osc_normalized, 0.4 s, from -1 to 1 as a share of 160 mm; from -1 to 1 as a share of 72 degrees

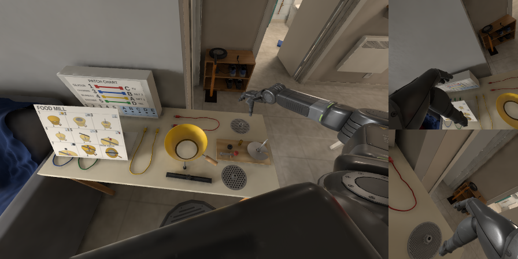R 541 -463 883, 8 -3 -100, 100 7 7, 96, tips 15 -12 123, 21 106 124, 4 106 125, -13 107 122, -28 104 102. L 499 55 1412, 0 0 -100, -100 0 0, 96, tips 15 12 123, 21 -106 124, 4 -106 125, -13 -107 122, -28 -104 102. Base. Head -16 54. Camera 63 -23 1466, 56 -16 -81, -27 -96 0

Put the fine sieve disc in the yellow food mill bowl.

[-0.065, -0.020, -0.065, 0.021, 0.040, -0.032, -1.00, 0.000, 0.000, 0.000, 0.000, 0.000, 0.000, 0.000, 0.000, 0.000, 0.000, 0.000, 0.000, 0.000, 0.000, 0.000, 0.000, 0.000, 0.000, 0.000, 0.000, 0.000, -1.00, 0.000, 0.000, 0.000, 0.000, 0.000, 0.000, 0.000, 0.000, 0.000, 0.000, 0.000, 0.000, 0.000, 0.000, 0.000, 0.000, 0.000, 0.000, 0.000, 0.000]
